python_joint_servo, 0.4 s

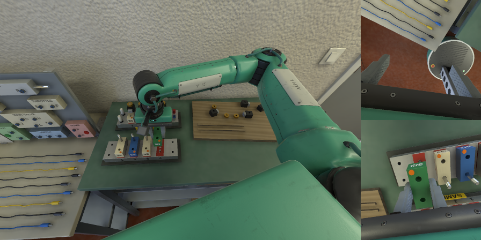R joints 90 28 -89 121 -89 91 109, 440 -51 134, 0 0 -100, 29 96 0, 29. L joints 7 99 17 123 111 -104 37, 383 449 289, 0 0 -100, 0 -100 0, 110. Torso joints 622. Base. Head -20 49. Camera 128 -25 560, 62 -23 -75, -34 -94 0
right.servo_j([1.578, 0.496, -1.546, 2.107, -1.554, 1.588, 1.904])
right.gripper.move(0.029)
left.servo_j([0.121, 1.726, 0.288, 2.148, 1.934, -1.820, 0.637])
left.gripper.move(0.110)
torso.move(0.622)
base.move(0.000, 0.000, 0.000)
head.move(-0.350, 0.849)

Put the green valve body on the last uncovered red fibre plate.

right.servo_j([1.558, 0.496, -1.559, 2.102, -1.571, 1.576, 1.899])
right.gripper.move(0.000)
left.servo_j([0.120, 1.727, 0.289, 2.148, 1.934, -1.819, 0.637])
